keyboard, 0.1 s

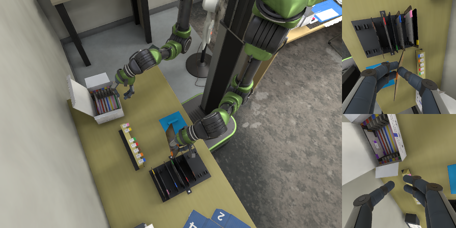R -239 938 588, -29 93 -23, 94 32 11, 17, tips 0 -18 145, 12 17 146, -12 17 147. L 31 938 321, -27 96 -3, -95 -27 -18, 0, tips 0 5 144, 12 -8 146, -12 -9 146. Base. Camera 1963, 0 89 46, 100 0 0

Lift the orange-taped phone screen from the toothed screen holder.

R> d18 r5 s10 k2 e2 j2 L> a18 r5 w13 k2 e2 j2
